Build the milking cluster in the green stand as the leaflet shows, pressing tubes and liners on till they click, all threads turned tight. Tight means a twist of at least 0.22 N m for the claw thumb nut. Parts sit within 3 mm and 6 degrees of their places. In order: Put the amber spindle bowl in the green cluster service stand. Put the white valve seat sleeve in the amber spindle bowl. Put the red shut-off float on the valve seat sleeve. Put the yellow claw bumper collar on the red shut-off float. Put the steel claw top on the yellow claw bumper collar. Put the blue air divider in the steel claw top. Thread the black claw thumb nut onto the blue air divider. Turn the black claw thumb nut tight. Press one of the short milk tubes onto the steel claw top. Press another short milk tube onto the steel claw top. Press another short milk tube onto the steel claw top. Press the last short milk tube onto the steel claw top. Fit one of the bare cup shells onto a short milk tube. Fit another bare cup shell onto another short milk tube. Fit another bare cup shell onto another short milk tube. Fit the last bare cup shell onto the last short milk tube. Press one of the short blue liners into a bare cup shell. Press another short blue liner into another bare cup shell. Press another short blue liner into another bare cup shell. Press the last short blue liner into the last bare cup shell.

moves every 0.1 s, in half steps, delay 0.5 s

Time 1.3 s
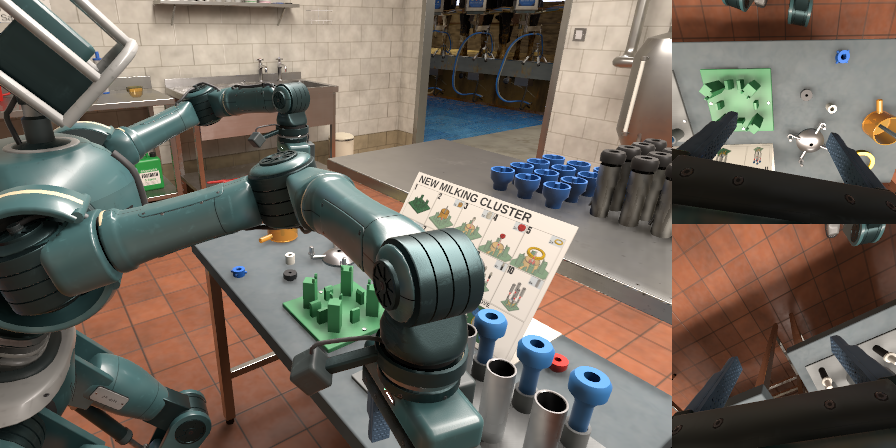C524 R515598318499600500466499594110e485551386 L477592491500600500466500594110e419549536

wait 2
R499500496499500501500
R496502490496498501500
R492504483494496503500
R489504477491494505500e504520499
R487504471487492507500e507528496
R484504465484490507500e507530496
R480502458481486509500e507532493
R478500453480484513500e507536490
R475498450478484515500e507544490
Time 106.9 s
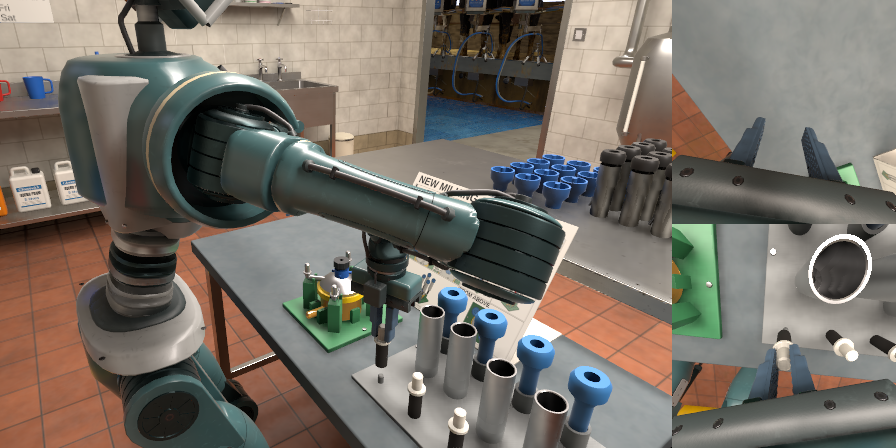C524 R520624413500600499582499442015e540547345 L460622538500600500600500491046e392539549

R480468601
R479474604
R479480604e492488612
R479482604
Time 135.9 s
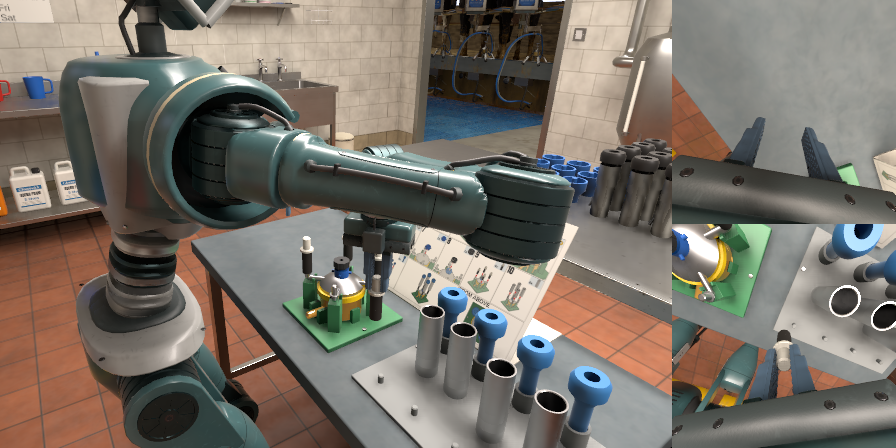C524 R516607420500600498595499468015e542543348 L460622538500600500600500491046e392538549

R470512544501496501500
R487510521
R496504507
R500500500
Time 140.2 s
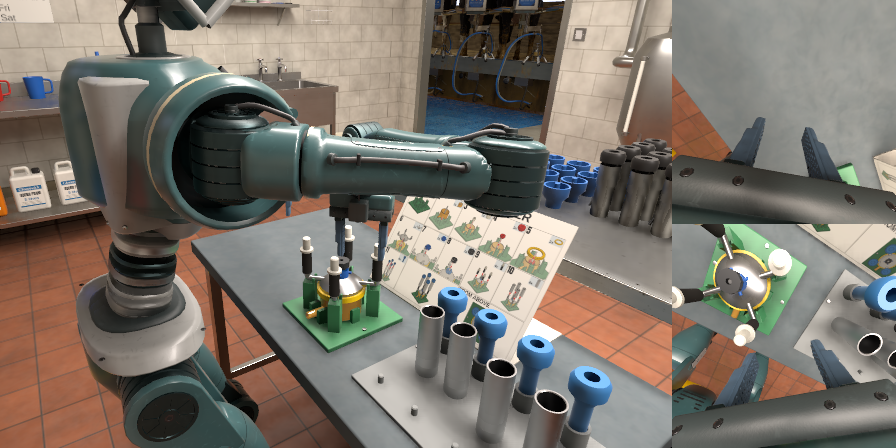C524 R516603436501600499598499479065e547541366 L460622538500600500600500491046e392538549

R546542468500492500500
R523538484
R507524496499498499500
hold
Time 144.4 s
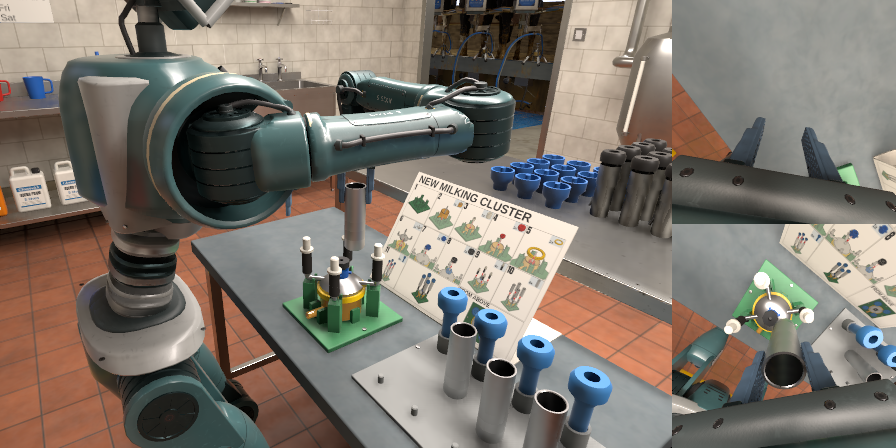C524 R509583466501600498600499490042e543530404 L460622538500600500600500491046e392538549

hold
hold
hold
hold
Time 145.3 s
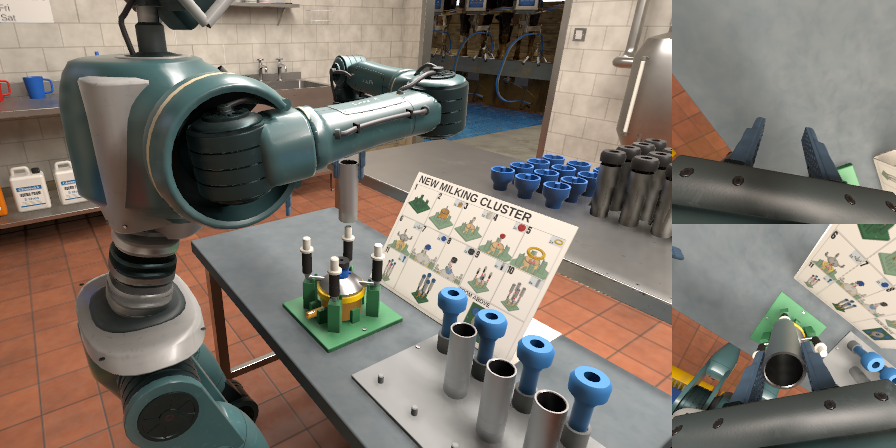C524 R507580485501600498600499490042e536529417 L460622538500600500600500491046e392538549

R500522500
R500522500
R500520500
hold
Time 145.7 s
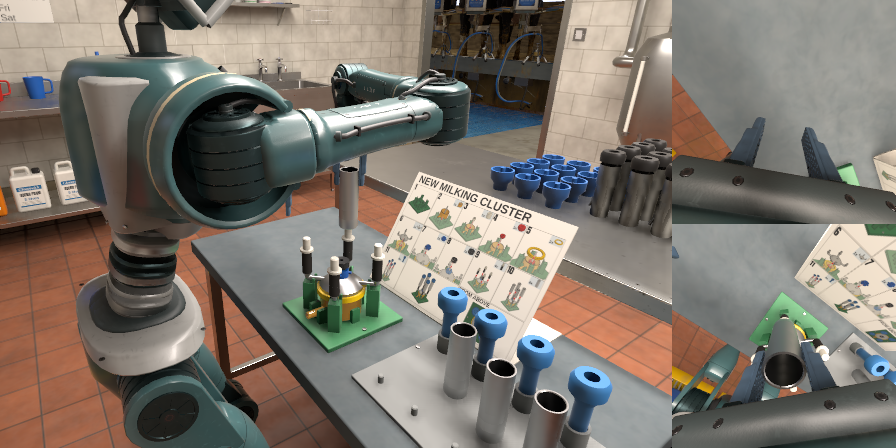C524 R508585485500600499600500490042e537532417 L460622538500600500600500491046e392538549

R500502500
hold
hold
R500500500500500500513
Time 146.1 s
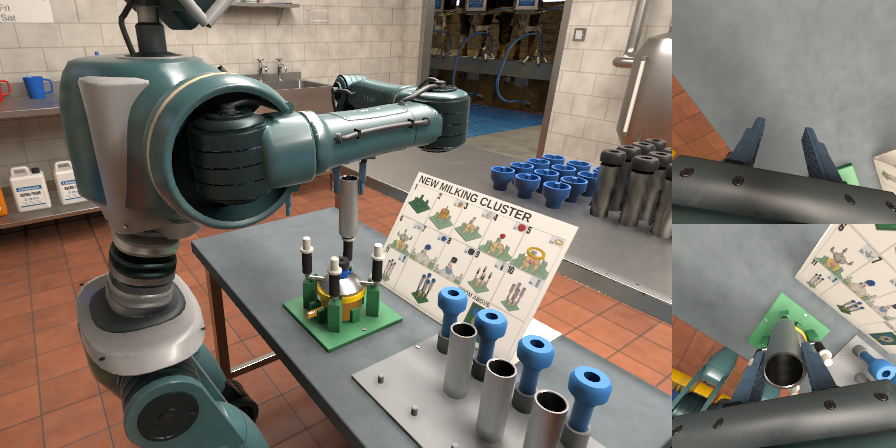C524 R508590485500600499600500490042e537534417 L460622538500600500600500491046e392538549

R500498500
hold
R501494499
R501472499
R502446496500500500510
R512434478
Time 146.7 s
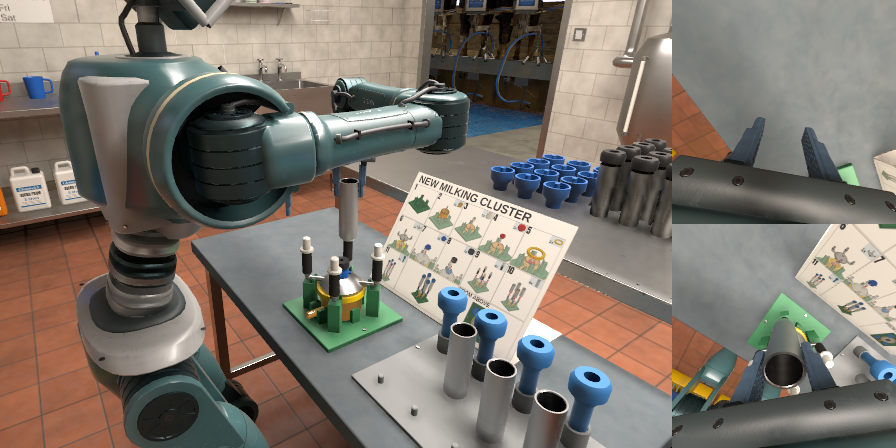C524 R508590485500600499600500490047e537534417 L460622538500600500600500491046e392538549

R527442453
R541470429
R550502415
R553522410
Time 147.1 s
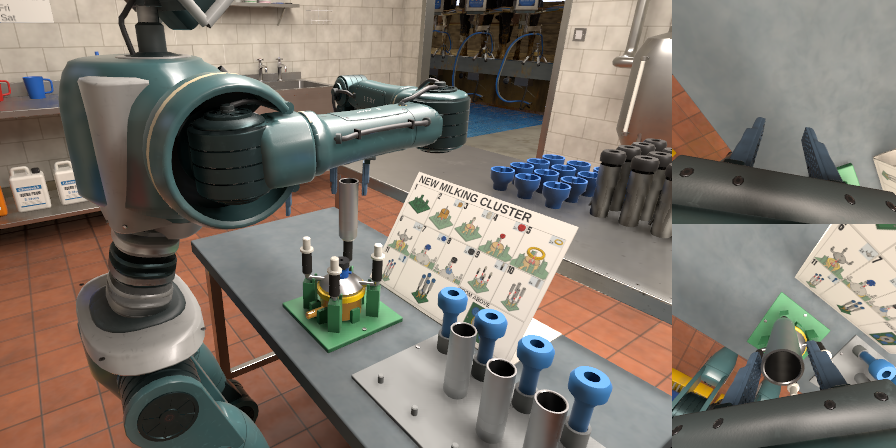C524 R508586485500600499600499490059e537531416 L460622538500600500600500491046e392538549

R551528408e528514400
R550532410e519512403
R551536411499500499500
R551538411
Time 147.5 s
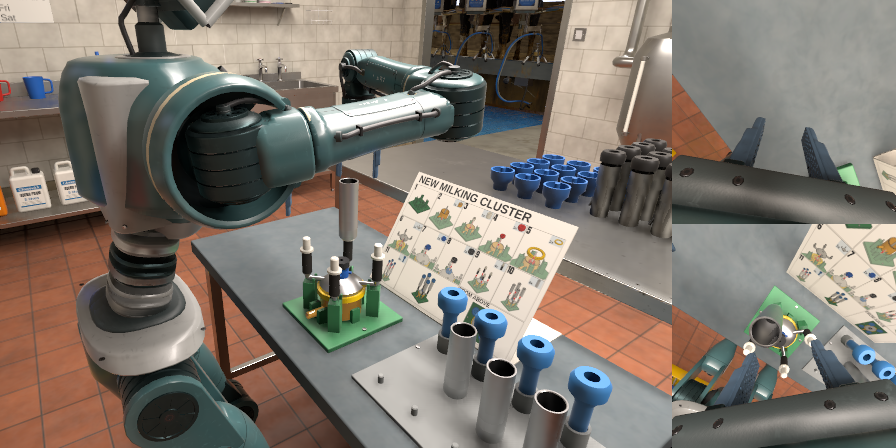C524 R514577474500600499600499490065e543529403 L460622538500600500600500491046e392538549

R550536413
R551538411
R550538413
R550540413
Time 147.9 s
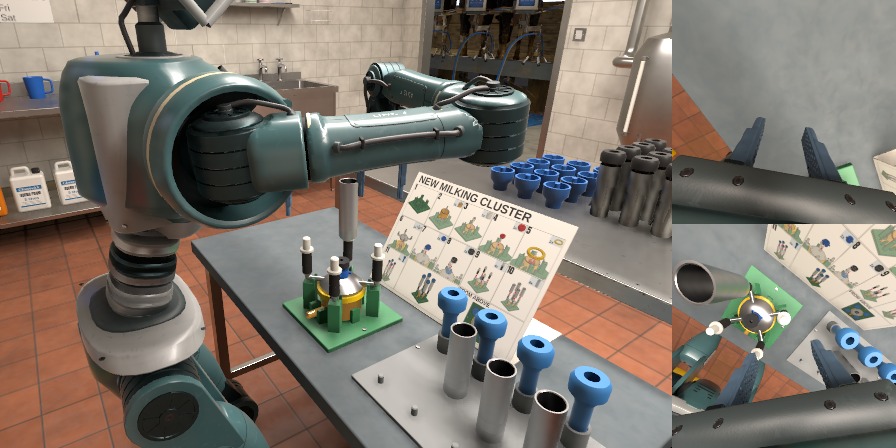C524 R524582457500600499600500490065e547531386 L460622538500600500600500491046e392538549

R550540415
R550546415
R548550417
R545556422
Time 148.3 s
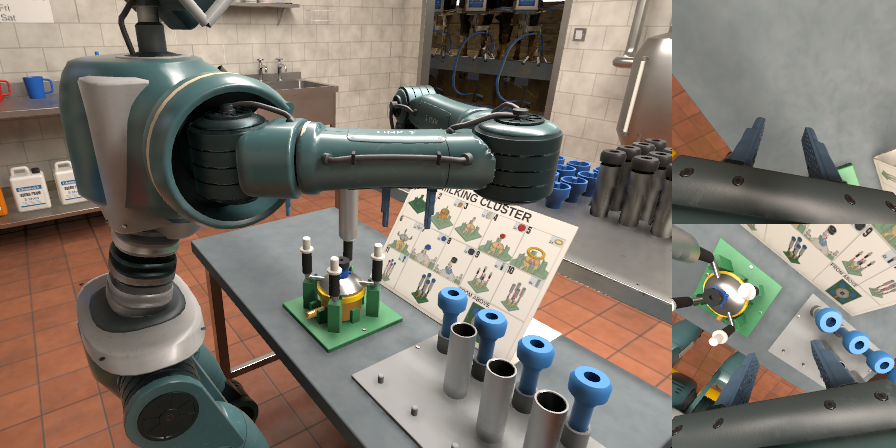C524 R534590438500600499600500490065e547536365 L460622538500600500600500491046e392538549

R539560431
R529556451e483502473
R516546474e492504488
R507524490e497506497
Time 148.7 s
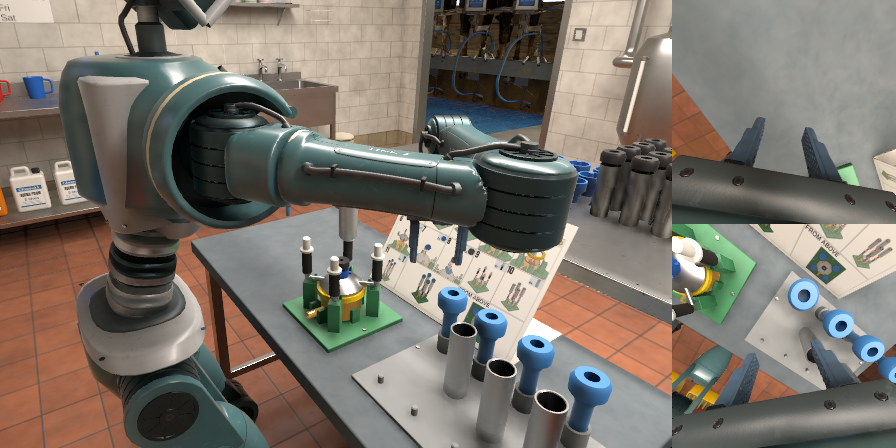C524 R545600418500600499600500491065e539540342 L460622538500600500600500491046e392538549

Re499504499
hold
hold
hold
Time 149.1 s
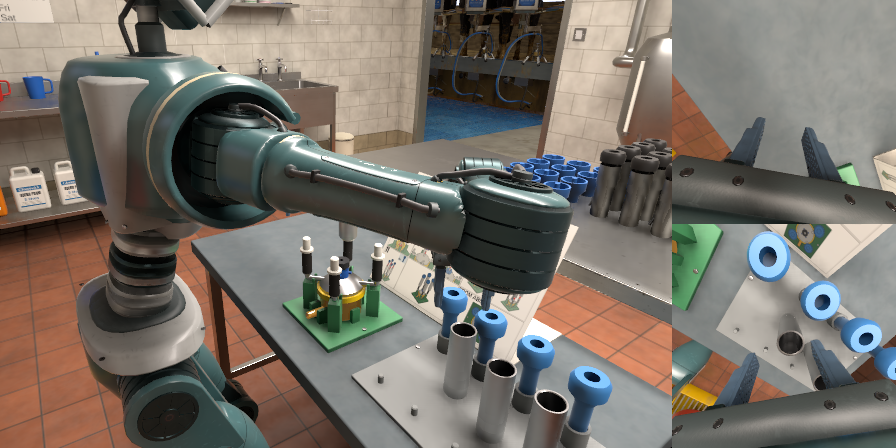C524 R552611406499600499600501491065e535542335 L460622538500600500600500491046e392538549

hold
R499500501
hold
hold
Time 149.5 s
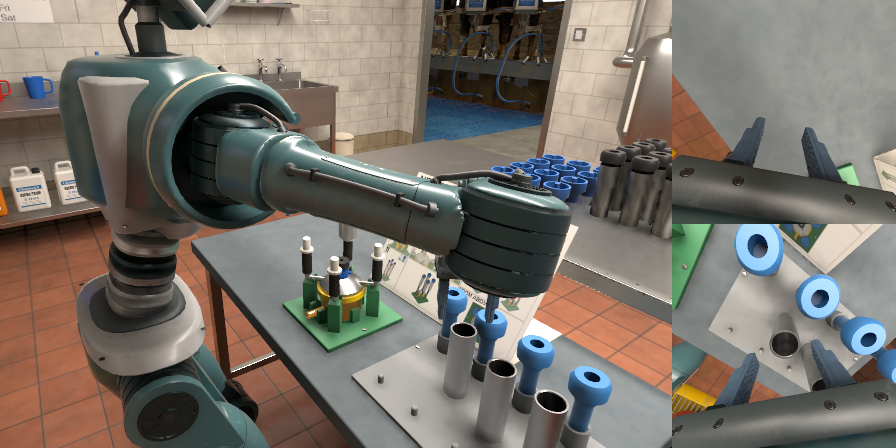C524 R553614404499600499600500491065e535542334 L460622538500600500600500491046e392538549

hold
R501516501499500501490
R503534500
R503546500
R501548499499500499500
R500546500
R500536500
R500522500
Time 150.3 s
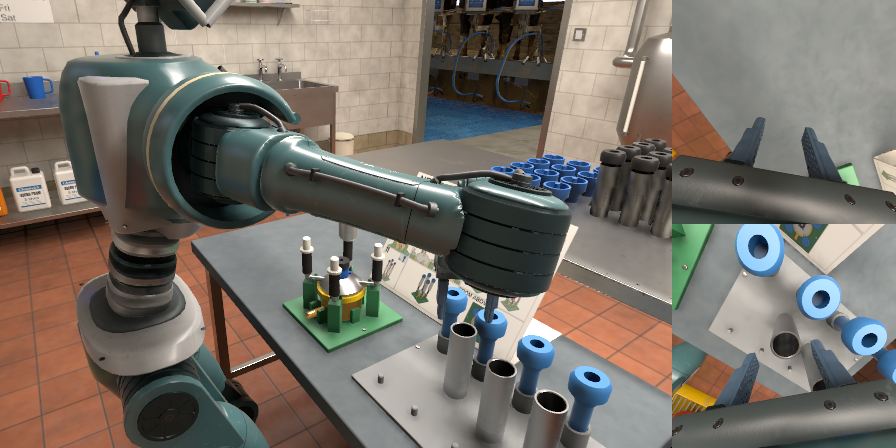C524 R552615405499600498600501491062e535543335 L460622538500600500600500491046e392538549

R500514500500500500460
R500508500500500500460
R500504500500500500460
R500500500500500500460
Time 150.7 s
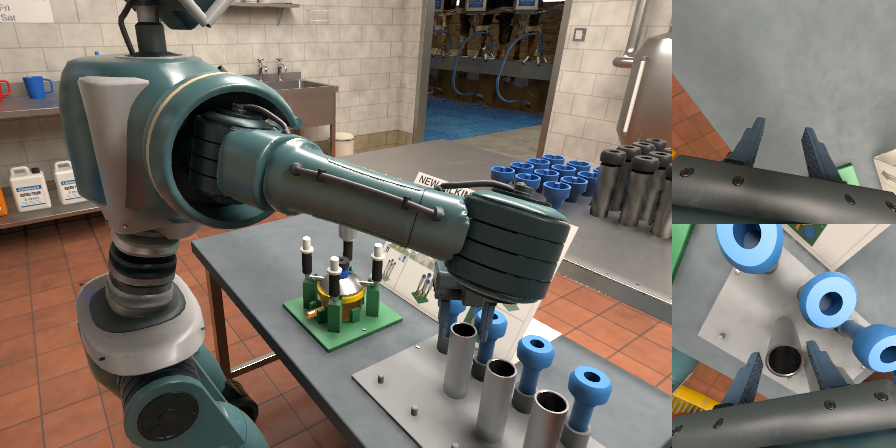C524 R553626405499600497600501491055e536547337 L460622538500600500600500491046e392538549

R499500499500500500490
R499500499500500500490
R500496500500500500490
R498476504
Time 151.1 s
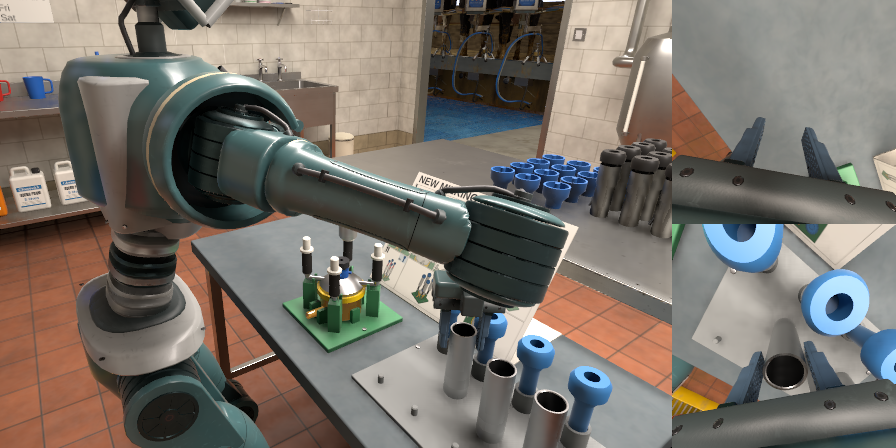C524 R553628405499600497600501491044e537547338 L460622538500600500600500491046e392538549

R497450511
R486430532
R473422553e519478529
R463430575e529480552
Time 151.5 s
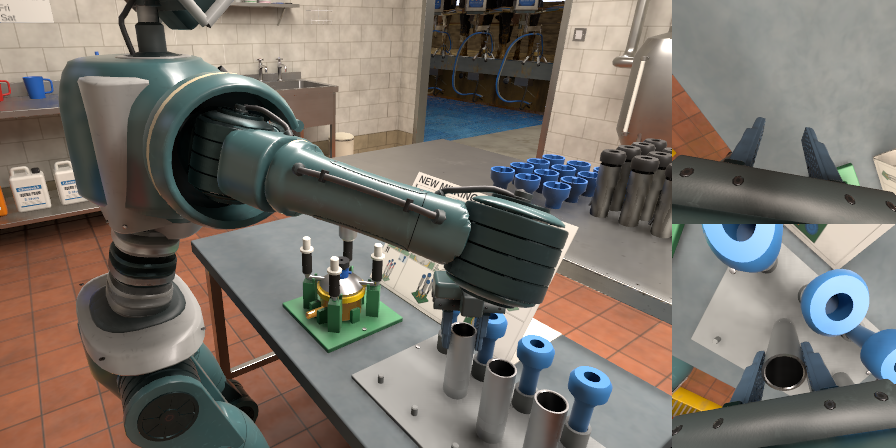C524 R553628405499600497600500491042e536547338 L460622538500600500600500491046e392538549

R457444583
R449452586
R445456582
R439456579
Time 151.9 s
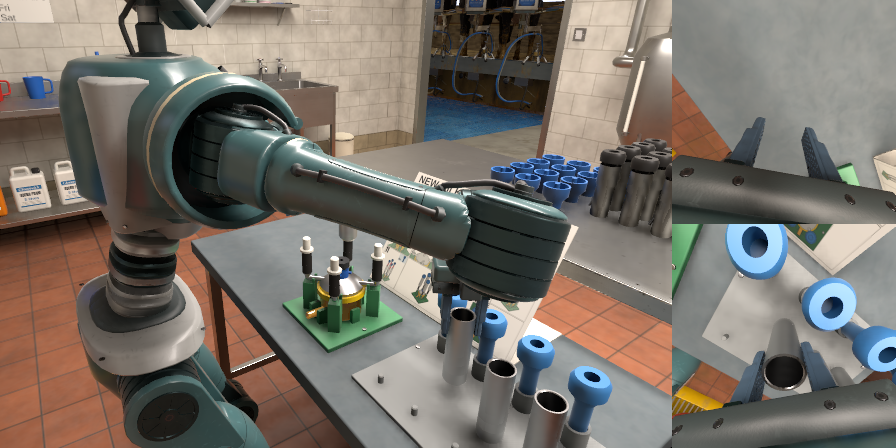C524 R551618409500600497600500490042e538544340 L460622538500600500600500491046e392538549

R432456574
R425454570e514482583
R423454564501500501500e510476581
R420454561
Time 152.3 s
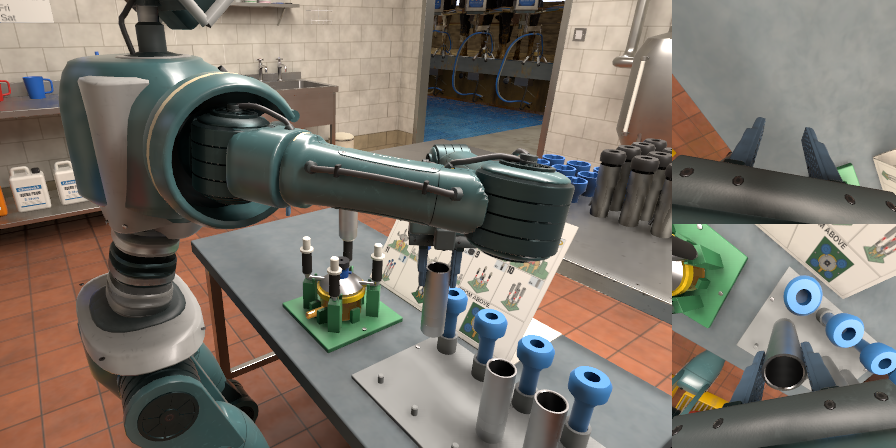C524 R543607424500600497600500491042e543542351 L460622538500600500600500491046e392538549

R417456558
R416456557
R416456554
R415458552
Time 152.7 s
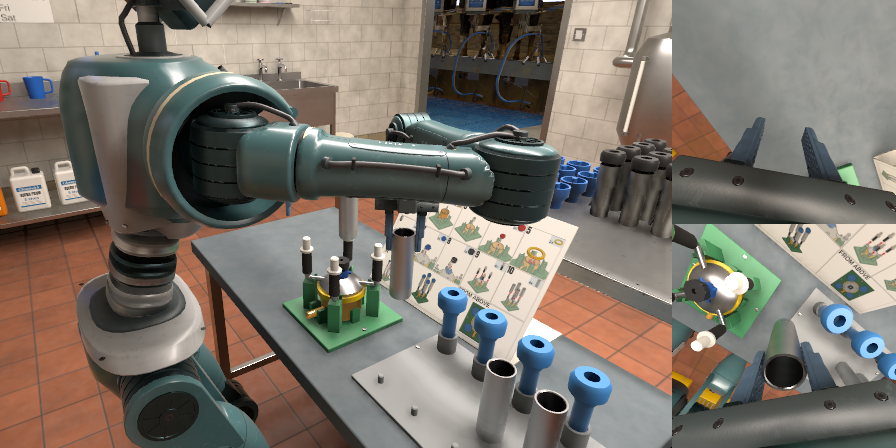C524 R527597441500600497600499490042e548538373 L460622538500600500600500491046e392538549

R413458554
R413464554
R418470550
R435486539
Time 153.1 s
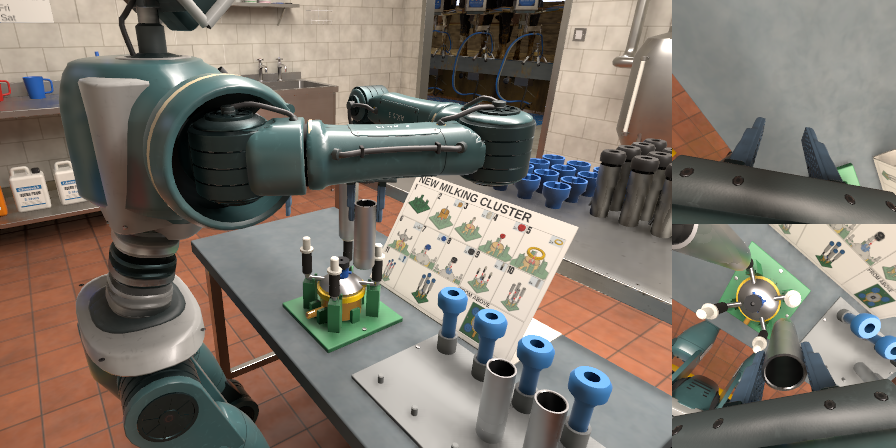C524 R512589452500600498600499490042e547535387 L460622538499600500600500491046e392539549

R457500527
R480504513
R493502504
hold
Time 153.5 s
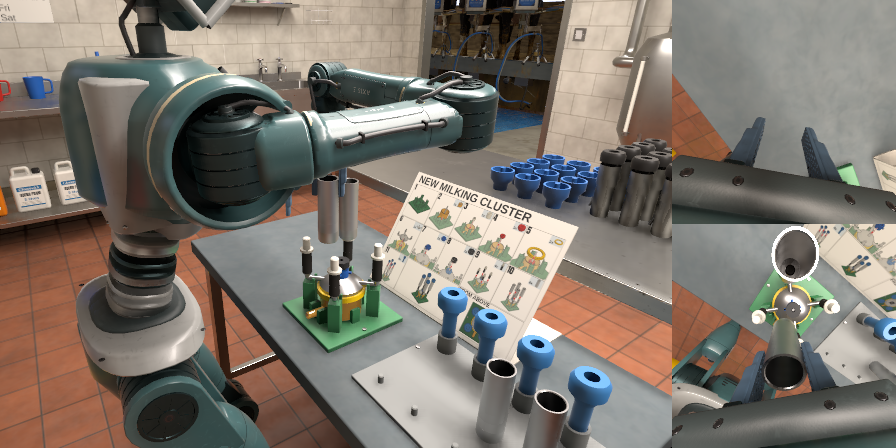C524 R495580464501600498600499490042e542530407 L460622538500600500600500491046e392539549

hold
hold
hold
hold
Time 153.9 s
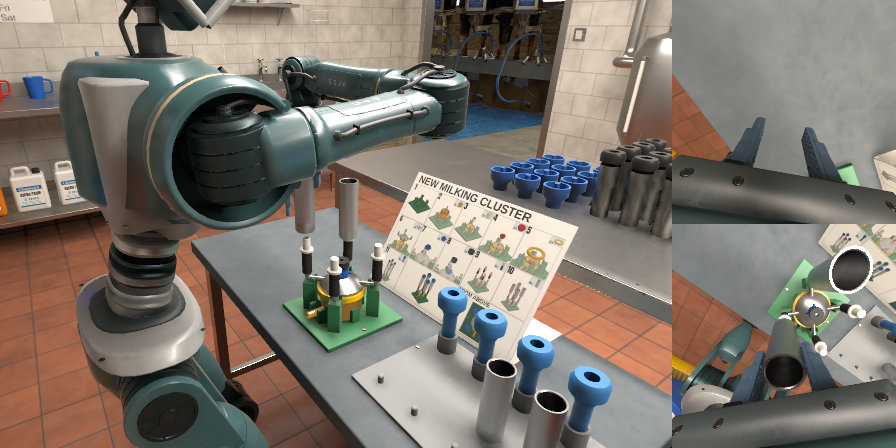C524 R484579470501600498600499490042e536529417 L460622538500600500600500491046e392539549

R501498499
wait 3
R501510501
R504520502
R503522500
R500520500
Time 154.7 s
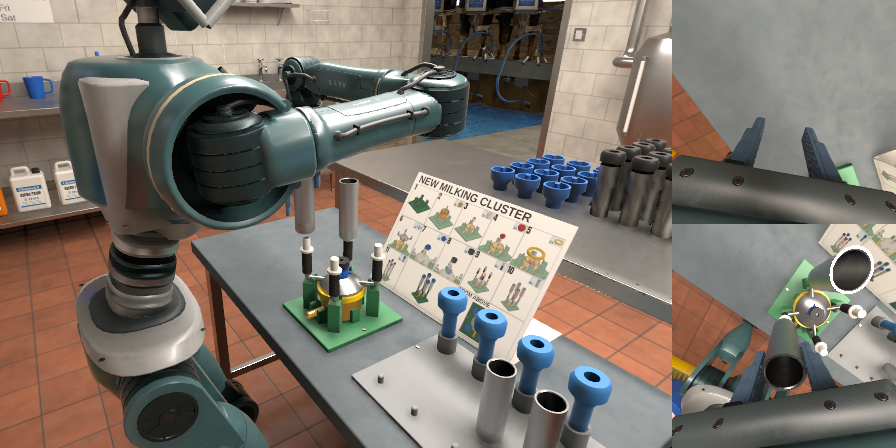C524 R484579470501600498600499490042e536529417 L460622538500600500600500491046e392539549

R500518500
R500518500
R500518500
R500518500
R500518500
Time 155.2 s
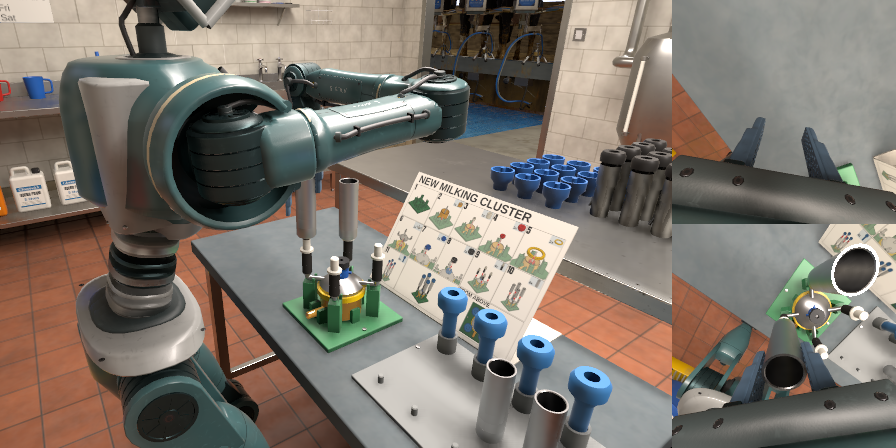C524 R485583470501600498600499490042e537530417 L460622538500600500600500491046e392539549

R500516500
R500508500
hold
R500500500
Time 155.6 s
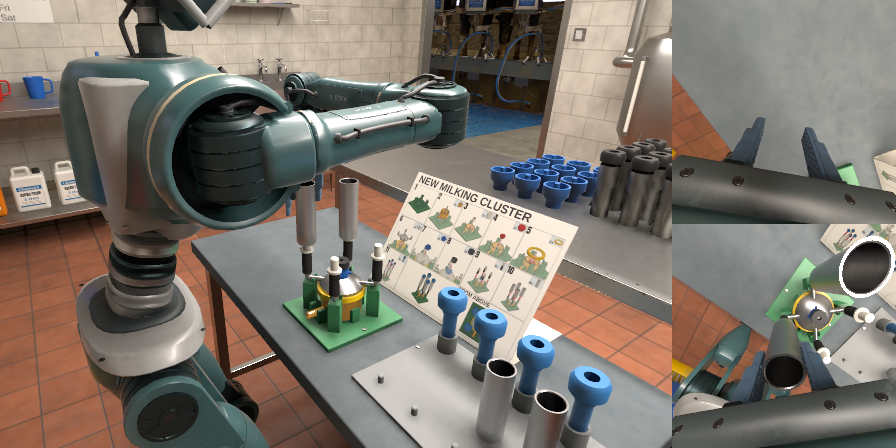C524 R485588470501600498600499490042e537533417 L460622538500600500600500491046e392539549

hold
R500502500500500500513
R500500500
hold
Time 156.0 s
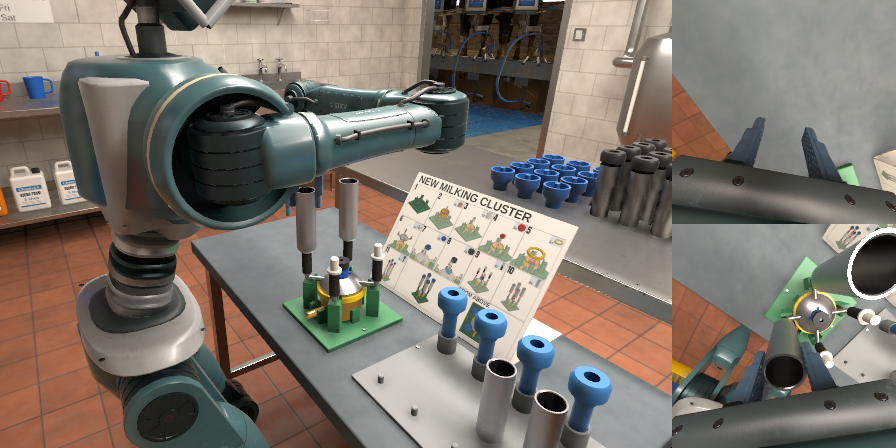C524 R485590470501600498600499490042e537534417 L460622538500600500600500491046e392538549

R500498500
R500494500
R500470500
R503444497501500499510
R518434481
R535438459
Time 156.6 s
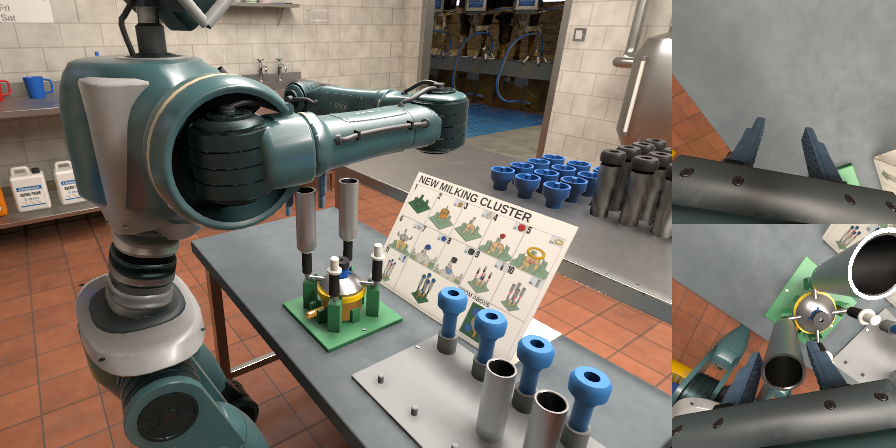C524 R485590470501600498600499490055e537534417 L460622538500600500600500491046e392539549

R555464438
R566494424
R571514420
R571520420
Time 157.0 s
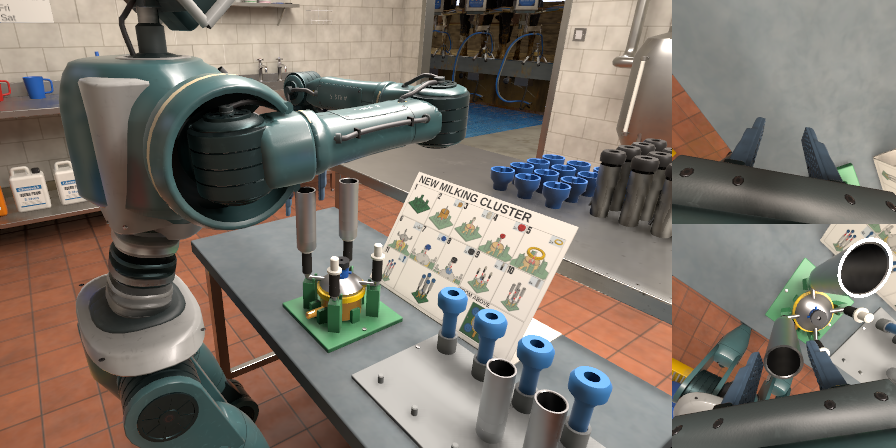C524 R485582470501600499600499490060e538529415 L460622538500600500600500491046e392539549

R568526420
R568528420e510516387
R569530422
R569530422
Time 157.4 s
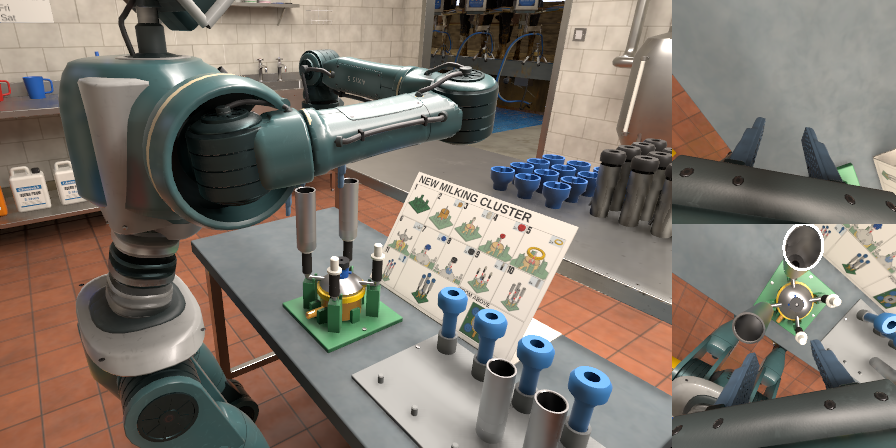C524 R497577456501600499600499490065e545529396 L460622538500600500600500491046e392539549

R568530420
R566528422
R568530423
R569530422
